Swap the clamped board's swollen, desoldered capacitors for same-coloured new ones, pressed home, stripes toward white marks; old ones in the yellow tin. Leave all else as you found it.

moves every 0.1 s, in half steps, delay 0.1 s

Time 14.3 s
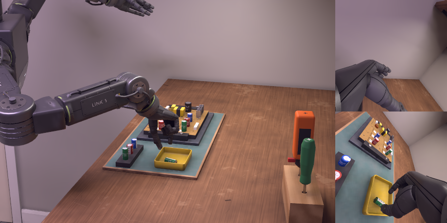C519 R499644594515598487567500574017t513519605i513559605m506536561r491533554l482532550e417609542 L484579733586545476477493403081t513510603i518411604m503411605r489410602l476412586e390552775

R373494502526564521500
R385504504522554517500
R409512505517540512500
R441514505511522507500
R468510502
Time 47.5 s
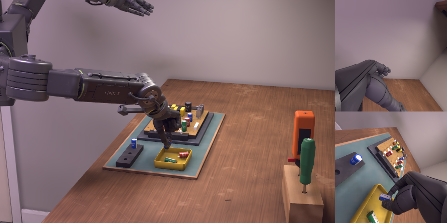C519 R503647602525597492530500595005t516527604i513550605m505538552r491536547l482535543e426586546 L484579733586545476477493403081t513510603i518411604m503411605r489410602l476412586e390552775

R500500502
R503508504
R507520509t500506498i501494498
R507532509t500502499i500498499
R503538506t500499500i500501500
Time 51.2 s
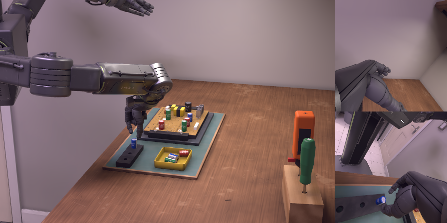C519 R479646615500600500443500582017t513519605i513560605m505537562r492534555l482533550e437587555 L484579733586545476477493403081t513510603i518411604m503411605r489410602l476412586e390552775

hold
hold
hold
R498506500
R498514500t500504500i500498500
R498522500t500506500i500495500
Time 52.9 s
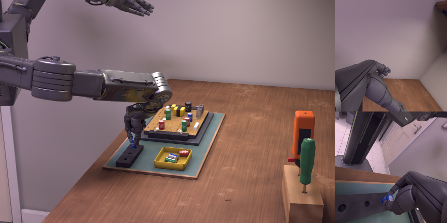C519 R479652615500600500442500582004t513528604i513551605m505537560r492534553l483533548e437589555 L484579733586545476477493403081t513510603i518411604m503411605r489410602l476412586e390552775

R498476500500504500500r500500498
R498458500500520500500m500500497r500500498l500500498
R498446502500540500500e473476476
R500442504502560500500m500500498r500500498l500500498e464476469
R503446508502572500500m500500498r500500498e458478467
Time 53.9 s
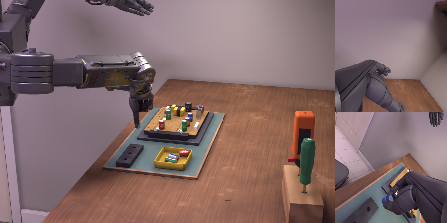C519 R481638618500600500501500600004t513528604i513551605m506537554r492533549l482533544e428583548 L484579733586545476477493403081t513510603i518411604m503411605r489410602l476412586e390552775

R519486543502584498500
R519490543504584499500r500501499l500501499e508476513
R519494545504584499500e518482518
R521496545504584499500e529486528
R521496545504584499500e538484537
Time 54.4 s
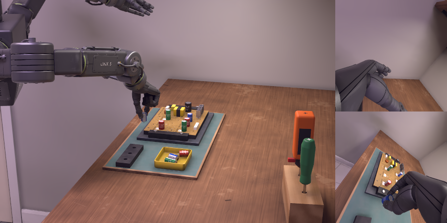C519 R485636626500600500556500583004t513528604i513551605m506538553r492535548l482535543e428578549 L484579733586545476477493403081t513510603i518411604m503411605r489410602l476412586e390552775

R523496545502584498500r499501499
R523496545502586496500
R523496545502586496500
R523498545502586496500
R523498545502586496500e561474594
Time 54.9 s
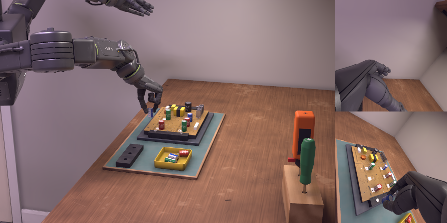C519 R490636635500600501592499539004t513528604i513551605m506538553r491536547l482535543e437574558 L484579733586545476477493403081t513510603i518411604m503411605r489410602l476412586e390552775

R523498545502586496500e557466608
R521496545500584498500e550456619
R521496545500584498500e540444634
R519498545498584498500e528436649
R521500543498584498500e515436657
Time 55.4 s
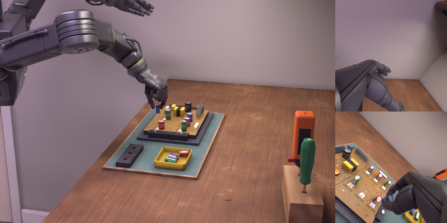C519 R495636645502600501597499476004t513528604i513551605m506538553r491536547l482535543e448567579 L484579733586545476477493403081t513510603i518411604m503411605r489410602l476412586e390552774

R521504541499584496500e506450660
R521510539499584496500e506480648
R518528534499576496500e508506632
R513546528500564498500e510528610
R508554517500542498500
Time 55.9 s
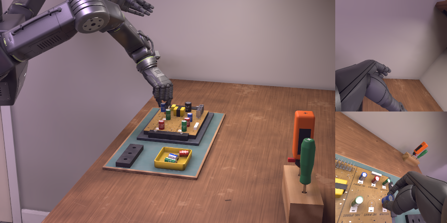C519 R500639653503600498569497428004t513528604i513551605m506538553r491536547l482535543e451559609 L484579733586545476477493403081t513510603i518411604m503411605r489410602l476412586e390552775

R501552508
R500536502500510498500
hold
hold
hold
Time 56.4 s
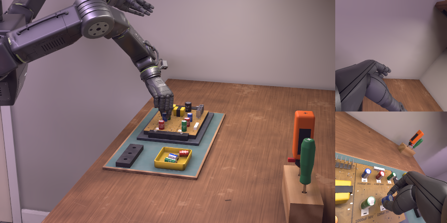C519 R501647655503600498558496418004t513528604i513551605m506538553r491536547l482535543e452564619 L484579733586545476477493403081t513510603i518411604m503411605r489410602l476412586e390552774

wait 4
R499498496
R499500494
hold
hold
hold
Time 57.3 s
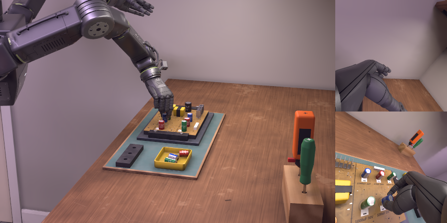C519 R501647654503600498558496418004t513528604i513551605m506538553r491536547l482535543e453564619 L484579733586545476477493403081t513510603i518411604m503411605r489410602l476412586e390552775

hold
R498498500
R498498502500500502500
R498500502
R498502500
R498506500
R498506498
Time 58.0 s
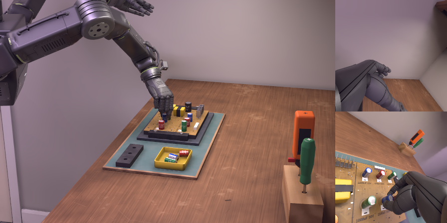C519 R501648655502600498558497418004t513528604i513551605m506538553r491536547l482535543e453565619 L484579733586545476477493403081t513510603i518411604m503411605r489410602l476412586e390552775

R498506498
R498506498
hold
hold
hold
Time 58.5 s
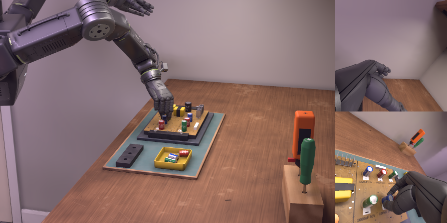C519 R501649655502600498558497418004t513528604i513551605m506538553r491536547l482535543e453566619 L484579733586545476477493403081t513510603i518411604m503411605r489410602l476412586e390552775

hold
R498502498t503520492i504480491m500500501r500500501l500500501
R498506498t505529486i506472485
R498510498
R498512498t504530485i506471484r500501500
R498516498m500500499r500501499l500500499
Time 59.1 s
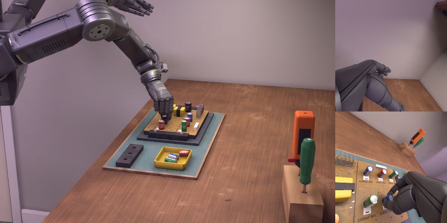C519 R501649655503600498558497418003t513529604i513550605m506538553r491536548l481535543e453566619 L484579733586545476477493403081t513510603i518411604m503411605r489410602l476412586e390552775

R498518498
hold
hold
R498508498
R498502498
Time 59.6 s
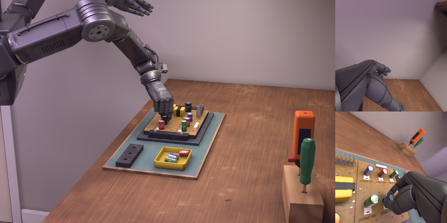C519 R501650655503600498558496418003t513529604i513551605m506538552r491536547l481535542e453567619 L484579733586545476477493403081t513510603i518411604m503411605r489410602l476412586e390552774

hold
R496502498
hold
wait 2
R498500498t502522490i504477489
R498498498t502516494i503483493
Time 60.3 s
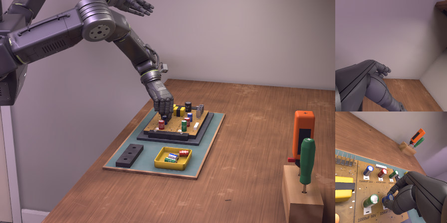C519 R501650655503600498558497418003t513529604i513551605m506538552r491536547l481535542e453566619 L484579733586545476477493403081t513510603i518411604m503411605r489410602l476412586e390552775

R498496498t501512496i502487495
Rt501510497i501490496
R498496498t500508498i500492497
Rt500506498i500493498m500500501
Rt500505499i500494499r500499501l501500501
Ri501495499m500499502r500499502l501500502
Rt501504499m500499503l501499502
Ri501495499r500499502l501499502
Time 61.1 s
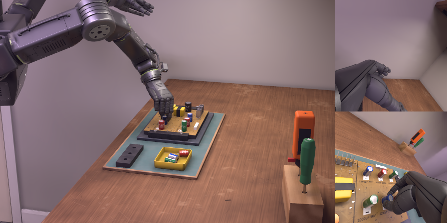C519 R501649655502600498558497418005t513527604i513552606m506537554r491536548l482535544e453566619 L484579733586545476477493403081t513510603i518411604m503411605r489410602l476412586e390552775

R498494498t500503499i500497499
R498478498t500501500i500499500m500500499r500500499l500501500
R498460498500496500500t499500500i500501500l500501499e491476495
R496442498497480506500t500499500i500501500e486464486
R496434498493460511500t500501500i500500499e483458478
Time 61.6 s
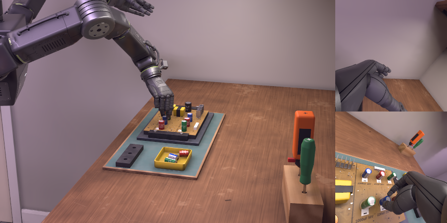C519 R501646655502600498559497419006t513527605i513552606m506537555r492535548l482535544e453565618 L484579733586545476477493403081t513510603i518411604m503411605r489410602l476412586e390552775

R492436497486442514500t500495500i499504500m500500502r500499502l500500501e482458469
R488440497482430516500t500490500i500510500m500500504r500498503l500500503e480458465
R483446494480424516500t500485500i500515500r500499505l500498504e479458461
R475450493476420515500t500482500i500517500l500499503
R467454490474420513500t500481500i500518500m499500504r500500503
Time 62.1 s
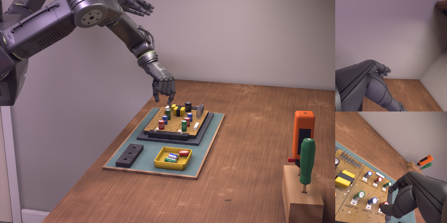C519 R499635654496599488584497446018t513519605i513561606m506537558r492534551l482534546e449556613 L484579733586545476477493403081t513510603i518411604m503411605r489410602l476412586e390552775

R459460487475420509500t500481500i500518500m499500504l500500501
R454468484473420507500t500482498i500517498r500500502l500500501
R450474484473420505500t500488498e470464452
R448476481472422501500l501500501e468464452
R446478481472422499500e466466451
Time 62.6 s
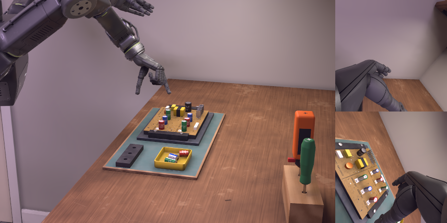C519 R491626651503594467600498505059t513491603i513587604m505537562r492534555l481533549e443548603 L484579733586545476477493403081t513510603i518411604m503411605r489410602l476412586e390552775

R446480481476430497500e471478444
R450484482480440496500e482496437
R464488485486460496500l500499501e492506449
hold
hold
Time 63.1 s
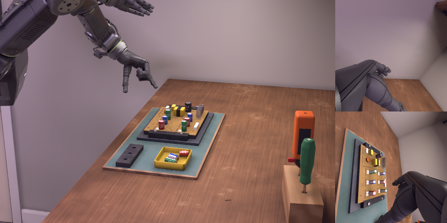C519 R482623648522589459589500546060t513490603i513587604m505537562r492534555l482533550e438544592 L484579733586545476477493403081t513510603i518411604m503411605r489410602l476412586e390552775

hold
hold
hold
hold
hold
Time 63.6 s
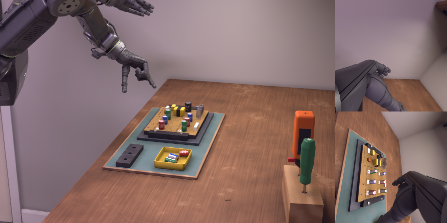C519 R482623648522588458588500547060t513490603i513588604m505537562r492534555l482532550e438544591 L484579733586545476477493403081t513510603i518411604m503411605r489410602l476412586e390552775

hold
hold
hold
hold
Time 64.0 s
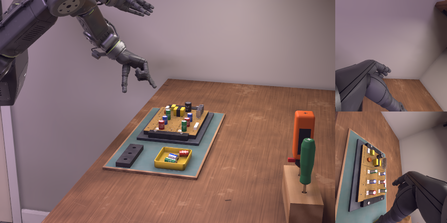C519 R482623648522588458588500547060t513490603i513588604m505537562r492534555l482532550e438544590 L484579733586545476477493403081t513510603i518411604m503411605r489410602l476412586e390552775

hold
hold
hold
hold
hold
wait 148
done
